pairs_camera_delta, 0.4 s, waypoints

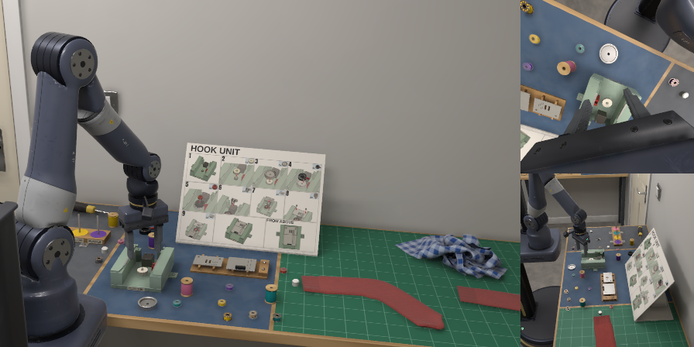R -287 189 1421, -5 93 36, -82 16 -54, 60. Base. Camera 814, 6 -93 -36

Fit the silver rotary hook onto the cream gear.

position x=+11 y=+15 z=-36 rotation rx=-2.2 ry=+36.8 rz=+14.1 | base forward=+0 left=+0 turn_left=+0.0
